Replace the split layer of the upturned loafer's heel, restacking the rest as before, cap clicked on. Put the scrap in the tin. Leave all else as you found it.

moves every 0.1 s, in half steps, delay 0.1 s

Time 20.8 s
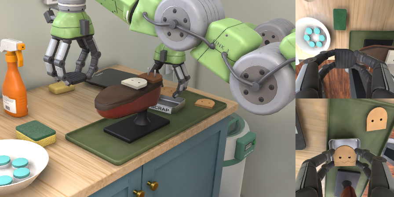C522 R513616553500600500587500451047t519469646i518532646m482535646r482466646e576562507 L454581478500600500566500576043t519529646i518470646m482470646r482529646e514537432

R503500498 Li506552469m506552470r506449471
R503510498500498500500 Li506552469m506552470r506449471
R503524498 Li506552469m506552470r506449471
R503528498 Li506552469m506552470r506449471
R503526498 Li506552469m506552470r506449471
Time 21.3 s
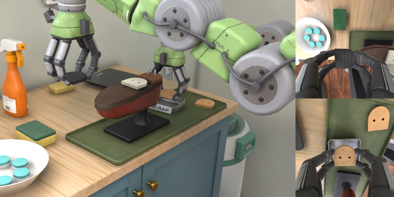C522 R513619553500600500588500452047t519469646i518532646m482535646r482466646e576563507 L454581478500600500566500576043t519529646i518470646m482470646r482529646e514537432

R503516498 Li506552469m506552470r506449471
Li506552469m506552470r506449471
Li506552469m506552470r506449471
Li506552469m506552470r506449471
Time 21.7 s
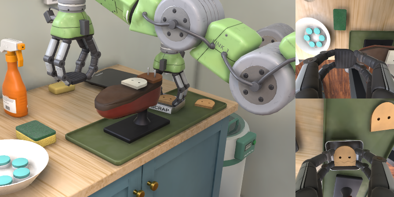C522 R513623553500600500588500452047t519469646i518532646m482535646r482466646e576564507 L454581478500600500566500576043t519529646i518470646m482470646r482529646e514537432

Rt500508498i500487497m500486498r500513498 Li506552469m506552470r506449471
R502496499t500503499i500496499m500495499r500505499 Li506552469m506552470r506449471
Rt500499500i500501500m500501500r500499500 Li506552469m506552470r506449471
R502494499t500499500i500501500m500501500r500499500 Li506552469m506552470r506449471
R503492498t500498500i500502500m500502500r500498500 Li506552469m506552470r506449471
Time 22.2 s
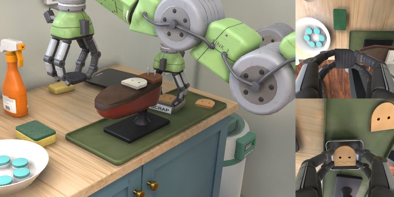C522 R513623553500600500588500452050t519467646i518533646m482536646r482464646e576564507 L454581478500600500566500576043t519529646i518470646m482470646r482529646e514537432

R504480499500498500500t500498500i500502500m500502500r500498500 Li506552469m506552470r506449471
R510472500t500494500i500506500m500505500r500495500 Li506552469m506552470r506449471
R529476505500498500500t500494500i500506500 Li506552469m506552470r506449471
R556488510500496500500m500502500r500498500e531524501 Li506552469m506552470r506449471
